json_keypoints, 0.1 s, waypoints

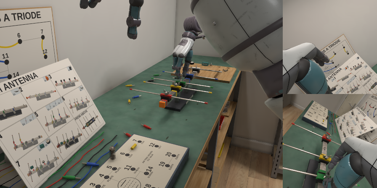R 643 -57 146, 1 3 -100, 27 96 4, 15, tips 22 33 153, 23 82 155, 9 55 79. L 625 548 452, 42 -7 -91, -89 16 -42, 119, tips 21 14 152, 30 -130 154, 6 -130 154. Base. Camera 286 1056 498, 42 -83 -37, -89 -45 0
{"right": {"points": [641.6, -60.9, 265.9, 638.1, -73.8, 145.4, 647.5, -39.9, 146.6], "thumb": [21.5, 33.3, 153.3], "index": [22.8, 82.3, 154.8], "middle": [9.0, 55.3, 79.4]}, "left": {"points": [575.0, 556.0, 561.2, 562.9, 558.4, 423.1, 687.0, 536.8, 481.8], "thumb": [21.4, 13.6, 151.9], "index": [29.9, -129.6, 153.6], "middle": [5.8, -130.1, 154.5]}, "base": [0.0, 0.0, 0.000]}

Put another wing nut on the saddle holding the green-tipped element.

{"right": {"points": [641.2, -61.7, 262.3, 640.0, -67.1, 141.9, 645.8, -47.0, 142.8], "thumb": [22.6, 45.9, 150.4], "index": [25.1, 70.7, 152.0], "middle": [9.0, 55.4, 79.3]}, "left": {"points": [575.6, 555.8, 561.3, 563.3, 557.8, 423.2, 687.5, 536.4, 481.8], "thumb": [21.4, 13.5, 151.9]}}
